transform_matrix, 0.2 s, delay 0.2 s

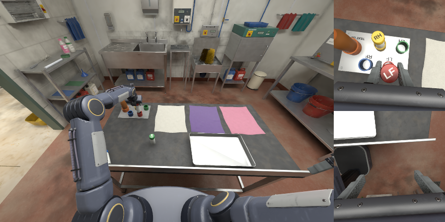R 183 -567 293, 0 0 -100, 0 -100 0, 110. L 715 232 129, 47 1 -89, 1 -100 0, 34. Base. Head 0 45. Camera 55 -1 709, 71 0 -70, 0 -100 0
right matrix: 1.000 0.000 -0.002 0.183 0.000 -1.000 0.001 -0.567 -0.002 -0.001 -1.000 0.293; gripper: 0.110
left matrix: 0.885 0.012 0.465 0.715 0.010 -1.000 0.007 0.232 0.465 -0.001 -0.885 0.129; gripper: 0.034
base: 0.000 0.000 0.000
head: 0.001 0.780

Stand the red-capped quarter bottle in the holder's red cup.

right matrix: 1.000 0.000 -0.001 0.182 0.000 -1.000 0.001 -0.567 -0.001 -0.001 -1.000 0.293
left matrix: 0.883 0.022 0.469 0.722 0.019 -1.000 0.011 0.230 0.469 -0.001 -0.883 0.127; gripper: 0.030
head: -0.002 0.780
